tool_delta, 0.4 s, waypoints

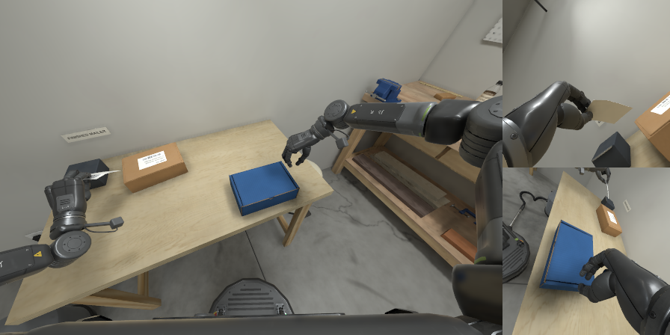R 165 467 444, 0 100 0, -100 0 0, 13, tips 15 33 124, 24 61 126, 7 61 126, -10 40 66, -21 39 60. L -534 428 334, -46 39 80, 2 91 -42, 0, tips 15 -43 123, 23 -54 125, 6 -53 124, -10 -43 56, -22 -42 51. Base. Head -1 48. Camera 1479, 0 74 67, 100 0 0

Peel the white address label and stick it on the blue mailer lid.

R500500500500500500501t500500500i501501499m500500500r500500499l499500499 L611498453506531513500t501490496i498506498m500505497r500500500l500500500 B500500500
